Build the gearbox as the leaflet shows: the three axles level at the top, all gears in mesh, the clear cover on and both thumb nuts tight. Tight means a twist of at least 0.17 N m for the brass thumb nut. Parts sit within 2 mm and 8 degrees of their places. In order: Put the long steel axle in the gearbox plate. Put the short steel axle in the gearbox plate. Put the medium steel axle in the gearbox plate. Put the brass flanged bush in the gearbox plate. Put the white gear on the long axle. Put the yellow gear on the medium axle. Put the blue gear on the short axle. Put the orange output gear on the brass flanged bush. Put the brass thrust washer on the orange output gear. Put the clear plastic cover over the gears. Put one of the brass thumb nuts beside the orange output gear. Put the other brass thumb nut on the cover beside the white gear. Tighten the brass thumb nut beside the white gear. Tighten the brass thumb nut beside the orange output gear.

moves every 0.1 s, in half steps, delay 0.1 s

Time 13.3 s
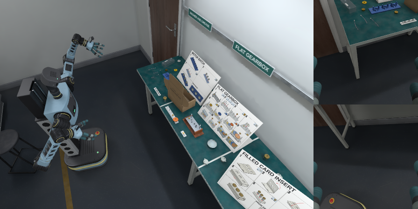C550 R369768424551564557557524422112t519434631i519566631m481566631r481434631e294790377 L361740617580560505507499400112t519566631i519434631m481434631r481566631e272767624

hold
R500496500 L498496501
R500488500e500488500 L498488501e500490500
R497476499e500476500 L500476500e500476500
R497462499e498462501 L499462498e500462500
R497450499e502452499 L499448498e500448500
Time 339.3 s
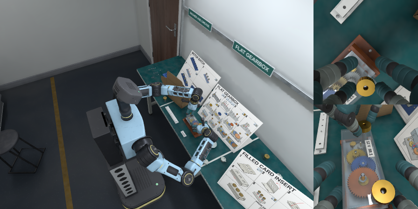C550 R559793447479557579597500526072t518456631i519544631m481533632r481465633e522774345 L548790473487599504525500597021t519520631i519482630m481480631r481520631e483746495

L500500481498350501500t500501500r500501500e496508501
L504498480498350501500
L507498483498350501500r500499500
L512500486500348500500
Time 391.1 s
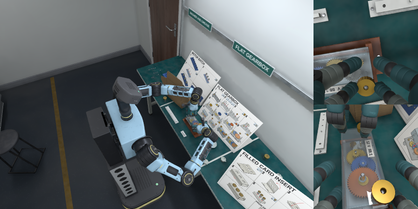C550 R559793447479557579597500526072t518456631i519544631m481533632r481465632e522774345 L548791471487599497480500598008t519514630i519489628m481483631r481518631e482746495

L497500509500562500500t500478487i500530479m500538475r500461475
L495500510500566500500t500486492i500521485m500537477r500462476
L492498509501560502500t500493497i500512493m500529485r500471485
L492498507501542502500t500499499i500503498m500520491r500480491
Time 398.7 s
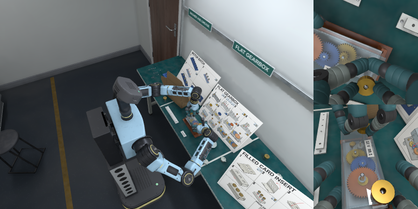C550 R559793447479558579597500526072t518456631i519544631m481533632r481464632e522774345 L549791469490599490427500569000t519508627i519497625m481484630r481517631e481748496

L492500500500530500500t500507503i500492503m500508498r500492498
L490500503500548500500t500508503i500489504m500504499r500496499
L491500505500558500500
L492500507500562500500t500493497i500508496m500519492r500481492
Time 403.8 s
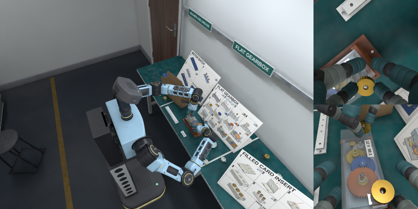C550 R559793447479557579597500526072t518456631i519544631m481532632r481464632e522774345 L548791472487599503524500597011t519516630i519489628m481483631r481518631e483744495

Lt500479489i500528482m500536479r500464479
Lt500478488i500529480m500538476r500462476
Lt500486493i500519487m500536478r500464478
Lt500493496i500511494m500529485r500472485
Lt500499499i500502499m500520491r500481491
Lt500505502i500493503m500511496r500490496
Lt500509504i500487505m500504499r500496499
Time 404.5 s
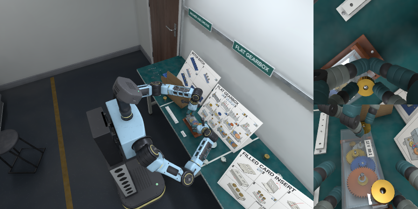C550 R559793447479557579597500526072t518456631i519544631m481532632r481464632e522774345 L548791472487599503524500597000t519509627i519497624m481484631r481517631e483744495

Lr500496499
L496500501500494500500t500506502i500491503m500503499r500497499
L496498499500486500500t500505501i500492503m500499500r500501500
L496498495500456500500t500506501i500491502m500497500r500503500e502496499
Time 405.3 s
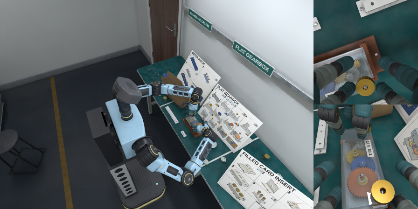C550 R559793447479557579597500526072t518456631i519544631m481532632r481464632e522774345 L548791471486599498484500599028t519523631i519478631m481479631r481521631e483744496

L506500486500384500500t500499500i500501500m500501500
L503500489500412500500i500501500m500501500
Lt500499500i500502500
L499498498500476500500i500501500
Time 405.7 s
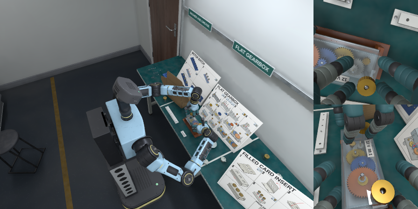C550 R559793447479557579597500526072t518456631i519544631m481532632r481464632e522774345 L549791468490599491432500573027t519522631i519478631m481479631r481521631e482748496

hold
hold
hold
L496500499t500496500i500505500m500504500r500495500
L496500499499502498500t500495500m500505500
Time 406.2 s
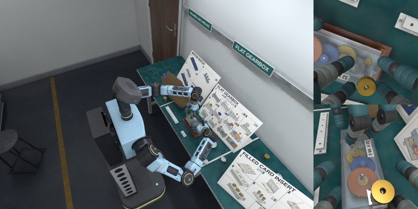C550 R559793447479557579597500526072t518456631i519544631m481532632r481464632e522774345 L549791468490599491429499571026t519521631i519479631m481479631r481521631e482748495

Li500505500r500495500
Lt500495500i500505500m500499500r500501500
L498500501500502500500t500495500i500505500m500499500
Lt500495500i500505500
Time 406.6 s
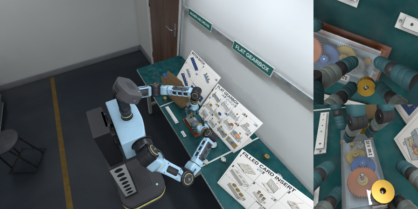C550 R559793447479557579597500526072t518456631i519544631m481532632r481464632e522774345 L549791468491599491430500571016t519516631i519484631m481482631r481520632e481748496

Lt500495500i500505500
Lt500495498i500508497m500510497r500489497
Lt500488494i500520489m500524490r500475490
Lt500481488i500530479m500535480r500463480
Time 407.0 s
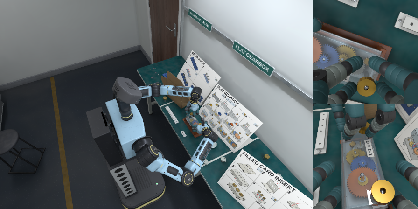C550 R559793447479557579597500526072t518456631i519544631m481532632r481464632e522774345 L549791468490599491430500572003t519510631i519490631m481482631r481520631e481748496

Lt500481488i500529478m500537476r500461476
Lt500488493i500519487m500530484r500470484
Lt500495497i500510494m500521491r500478490
Lt500502500i500501499m500511496r500488495
L494500500500514500500t500507502i500492502m500503499r500496499
L492500502500532500500
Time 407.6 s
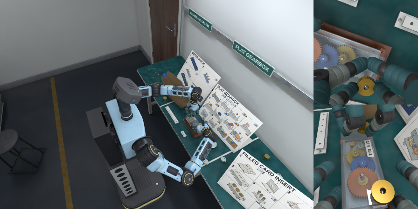C550 R559793447479558579597500526072t518456631i519544631m481532632r481464632e522774345 L549791469490599491430500572000t519508628i519496627m481483631r481518631e482748496

L491500505500550500500t500503501i500496501m500506498r500494498
L492500507500558500500t500490496i500514493m500521491r500478491
L494500508500560500500t500480489i500528482m500534480r500465480
L494498508500558500500t500479487i500529479m500537476r500462476
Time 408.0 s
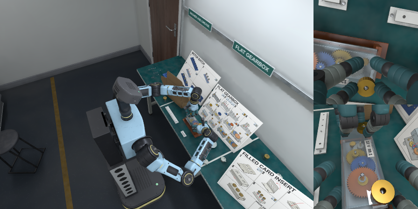C550 R559793447479557579597500526072t518456631i519544631m481532632r481464632e522774345 L548791469489599493447500585002t519511629i519492628m481484630r481518631e482747496

L495498506500544500500t500487492i500520487m500532482r500467481
Lt500493496i500511493m500524488r500475488
Lt500499500i500502499m500515495r500484494
L496498501500506500500t500506503i500493503m500505499r500494498
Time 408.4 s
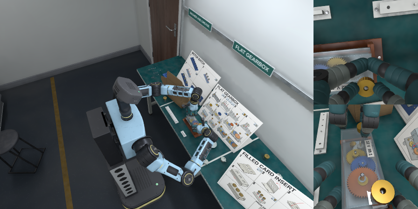C550 R559793447479557579597500526072t518456631i519544631m481532632r481464632e522774345 L548791470487599496470500596000t519508627i519497626m481484630r481517631e482746495

Lt500507503i500490504m500503500r500496499
Lt500505501i500493502m500505498r500494498
Lt500491496i500512494m500521491r500479491
Lt500480489i500528482m500534480r500465480
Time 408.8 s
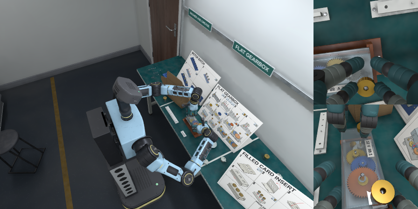C550 R559793447479557579597500526072t518456631i519544631m481532632r481464632e522774345 L548791470487599496472500596008t519514630i519489629m481483631r481518631e482746496

Lt500479488i500530479m500537476r500462476
Lt500485491i500522484m500535478r500464478
Lt500492496i500513492m500527486r500472486
Lt500498499i500505498m500519492r500481492
Lt500504502i500495502m500509497r500490497
Lt500508503i500489504m500503499r500497499
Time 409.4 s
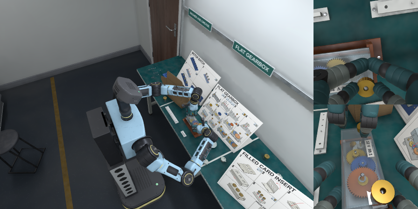C550 R559793447479557579597500526072t518456631i519544631m481532632r481464632e522774345 L548791470487599496472500596000t519508627i519497626m481484630r481517631e482746495

hold
Lt500503501i500495502m500505498r500494498
Lt500489496i500515493m500521491r500478491
Lt500479489i500529482m500534481r500465480
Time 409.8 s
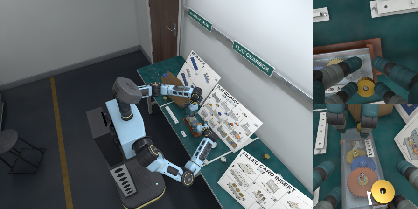C550 R559793447479557579597500526072t518456631i519544631m481532632r481464632e522774345 L548791470487599496472500596010t519514630i519488629m481483631r481518631e482746496

Lt500478488i500531479m500537477r500462476
Lt500487493i500519488m500533482r500467481
Lt500494497i500510494m500524488r500475488
Lt500500501i500501500m500515494r500485494
Lt500506503i500492504m500505498r500494498
Lt500507503i500490504m500503499r500497499
Lt500505501i500493502m500505498r500495498
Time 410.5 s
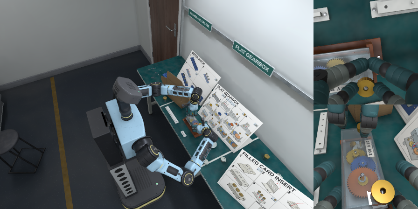C550 R559793447479557579597500526072t518456631i519544631m481532632r481464632e522774345 L548791470487599496472500596001t519511629i519494627m481483631r481518631e482746496

Lt500491496i500511494m500521491r500479491
Lt500480489i500527483m500534481r500466481
Lt500478488i500530480m500537477r500462477
Lt500485491i500521485m500535478r500464478
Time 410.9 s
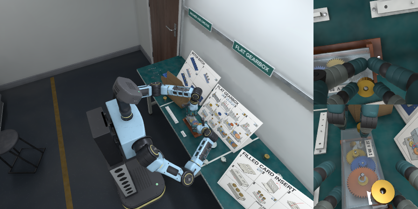C550 R559793447479557579597500526072t518456631i519544631m481532632r481464632e522774345 L548791470487599496472500596000t519507627i519496625m481484630r481517631e482746496

Lt500492496i500513492m500527486r500472486
Lt500498499i500504498m500519492r500481492
Lt500504502i500495502m500509497r500490497
Lt500508503i500489504m500503499r500497499
Li500490504
Lt500499500i500500501m500510496r500489496
Rm500492499r500509499 Lt500494498i500507498m500514495r500486495
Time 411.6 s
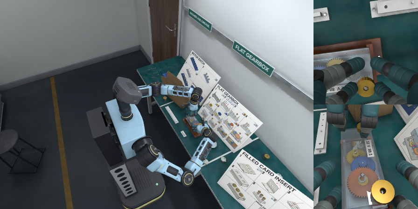C550 R559793447479557579597500526072t518456631i519544631m481532632r481464632e522774345 L548791470487599496472500596008t519514630i519489628m481483631r481518631e482746495

Rm500498500r500502500 Lt500505501i500496501m500502499r500498498
Rt500498500i500502500m500502500r500498500 Lt500526503i500473504m500482501r500517501
Rm500503500r500497500 Lt500536503i500461504m500472501r500527501
Rt500501500i500499500 Lm500472500r500527500
